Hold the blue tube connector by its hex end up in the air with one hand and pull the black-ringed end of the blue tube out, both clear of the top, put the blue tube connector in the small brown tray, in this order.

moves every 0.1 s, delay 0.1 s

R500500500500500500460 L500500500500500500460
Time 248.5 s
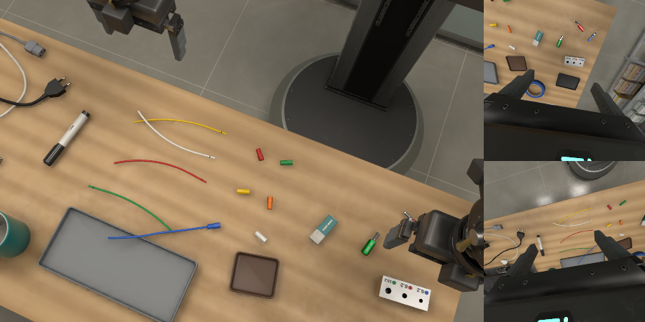C571 R461653355500600500592500460110e457557413 L564656271500600500592500461110e620582294

R498500505496499499460e491507515 L493504503499503501460e498499501
R494501513490496498460e480517539 L481510506497507504460e495501501
R489502523483493498460e471531567 L467518512495512506460
R486503530477490498460 L455523517494515508460
R487504529476489498460 L452525518494515508460
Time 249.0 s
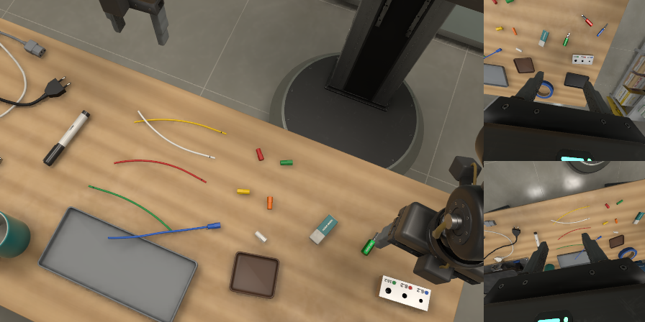C571 R459653360502599485594493467058e451563426 L555661274495600496587503451070e618583295

R490504522478488498471 L456523515495513507463
R493504516482489500500 L463522512495512506500
R496503510486491500500 L471519508496510506500
R498503505490493501500 L478514506497507505500
R499502502493494501500e494543509 L483509506498505503500
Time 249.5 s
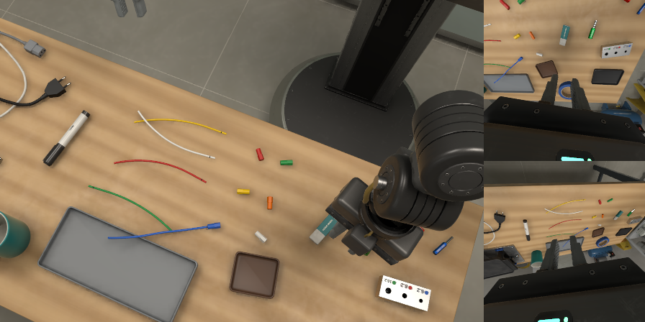C571 R455655369510589455598483488022e440597460 L537671280483598491575507434026e609591295

R500502501494495502500e501518512 L485508505499504502500
R499501502494496501500e508497521 L486508505499504502500
R499502504493496501500 L486509505498504503500
R499502504493495501500 L485510505498505503500
R501504498489490503500 L475516509497508505500
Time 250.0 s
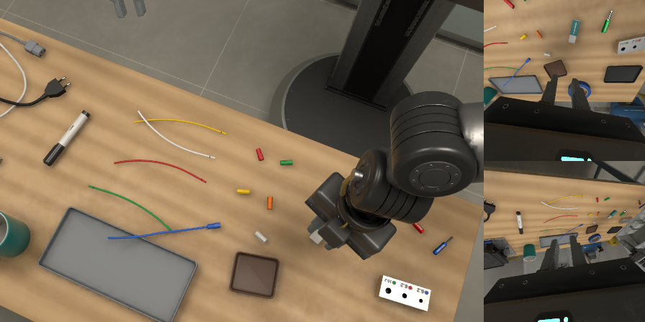C571 R454656370513583446599484498022e441606467 L529676283478597489570508429026e604594296

R503507489485484505500 L461524512495512506500e478517508
R509512475485479507500 L451532516494515508500e473523510
R514514464488478509500 L449533515493516508500e471527512
R518515454493478509500 L449536515493517509500e473531512
R520514451497480509500 L451538513493518510500e473534513
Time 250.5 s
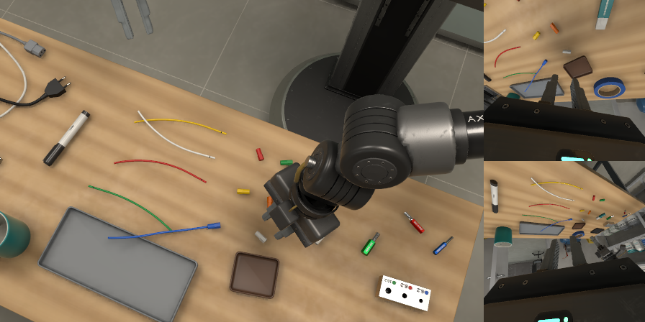C571 R458661360522573436596496529022e442608469 L510688289466593487552507415026e594603299

R521513450500483507500 L454539512492520511500
R522512452502484507500e485553416 L456540512491522512500
R519511458503487506500e493529428 L467536509492520511500
R516508466503489506500e497508443 L479529505493517510500
R511505480502493503500e499500467 L491516500495511507500
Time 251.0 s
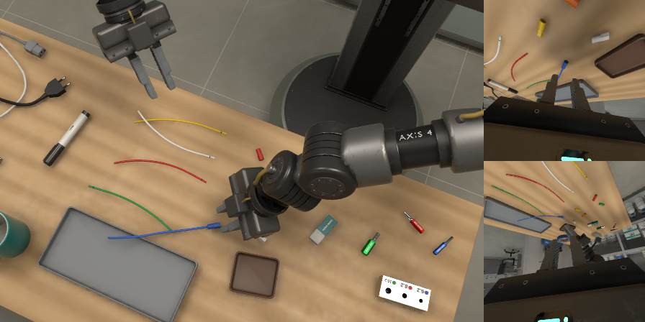C571 R467667340530576443585505552022e432634435 L490705294449585490524503403026e583621305

R506502492501497502500e499497487 L497507500
R501499499e500499497
Re500500499
L500500500
hold
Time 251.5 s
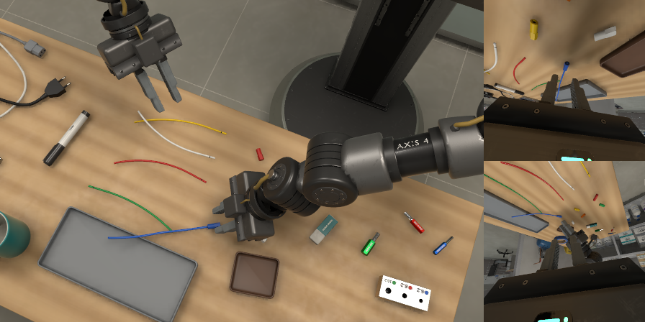C571 R469668335531578446581507558022e432634426 L488709294443582492514500401026e584625305

hold
hold
L498507500
L496515500
L495520500501500500500
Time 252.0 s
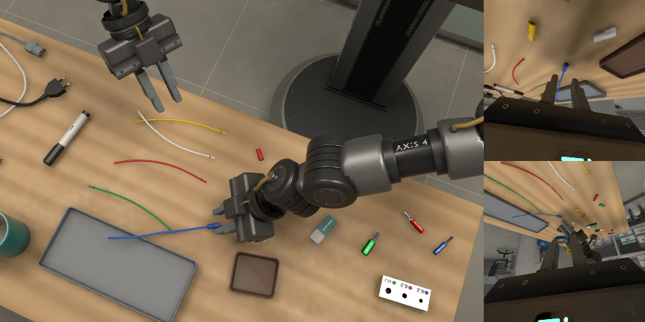C571 R469668335531578446581507558022e432634426 L488711294443582492514500401026e584626305

L495519500
L496515499
L498511500e497515504
hold
L500502501
